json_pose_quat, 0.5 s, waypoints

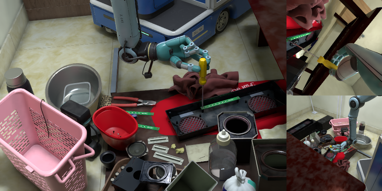R 502 521 224, 18 98 2, -98 18 2, 17, tips 17 39 147, 28 74 150, 9 75 150, -12 51 66, -26 49 61. Camera 1322 1165 1002, -50 -58 -65, -70 71 -10
{"arm": {"position": [0.502, 0.521, 0.224], "rotation": [0.543, -0.442, 0.541, 0.465], "gripper": 0.017, "thumb": [0.017, 0.039, 0.147], "index": [0.028, 0.074, 0.150], "middle": [0.009, 0.075, 0.150], "ring": [-0.012, 0.051, 0.066], "little": [-0.026, 0.049, 0.061]}}

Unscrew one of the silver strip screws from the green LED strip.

{"arm": {"position": [0.507, 0.522, 0.222], "rotation": [0.429, -0.552, 0.434, 0.569], "gripper": 0.002, "thumb": [0.022, 0.069, 0.136], "index": [0.026, 0.059, 0.144], "middle": [0.007, 0.057, 0.141], "ring": [-0.012, 0.052, 0.066], "little": [-0.025, 0.049, 0.062]}}
